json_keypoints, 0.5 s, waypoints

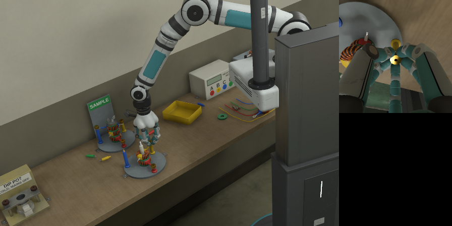R 286 558 77, 1 0 -100, -20 -98 0, 17, tips 0 -16 147, 16 -5 146, 10 14 147, -10 13 146, -15 -5 147. Base. Camera -1180 730 1078, 84 -16 -51, -27 -95 -14
{"arm": {"points": [285.3, 557.6, 197.4, 289.5, 575.9, 77.5, 282.3, 539.8, 77.3], "thumb": [0.0, -15.5, 146.5], "index": [15.5, -5.3, 146.3], "middle": [10.3, 13.6, 146.7], "ring": [-9.9, 13.4, 146.1], "little": [-15.2, -4.8, 146.8]}, "base": [0.0, 0.0, 0.000]}

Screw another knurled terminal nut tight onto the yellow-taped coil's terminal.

{"arm": {"points": [285.9, 557.6, 198.9, 286.2, 577.7, 78.9, 286.5, 537.7, 78.9], "thumb": [0.0, -16.6, 146.5], "index": [16.5, -5.3, 146.3], "middle": [11.4, 15.1, 147.1], "ring": [-9.9, 14.4, 146.0], "little": [-16.2, -4.8, 146.8]}, "base": [-0.1, -0.2, 0.000]}
